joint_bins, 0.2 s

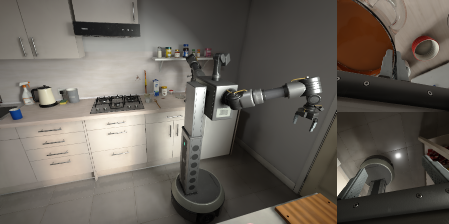R joints 120 40 -126 88 -75 23 134, 565 -385 1078, 0 0 -100, 0 -100 0, 110. L joints 5 123 -52 80 -48 39 30, 214 796 1081, 1 0 -100, 75 66 1, 4. Torso joints 777. Base. Camera -628 -1138 1618, 23 89 -40, 97 -25 1

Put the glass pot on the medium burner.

129 129 128 130 128 128 129 255 128 128 127 128 128 129 127 0 128 126 128 128
